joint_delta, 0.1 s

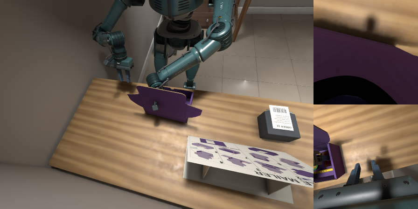R joints 46 37 -45 115 46 -105 54, 474 -182 134, 33 0 -94, -3 -100 -1, 32. L joints 85 6 -110 61 96 -70 53, 536 20 33, 0 -1 -100, -3 -100 1, 64. Torso joints 419. Base. Camera 871 192 726, -42 -24 -88, -27 95 -13

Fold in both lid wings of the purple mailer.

R502499501500501497500500 L582550507612533465546500 T498 B500500500
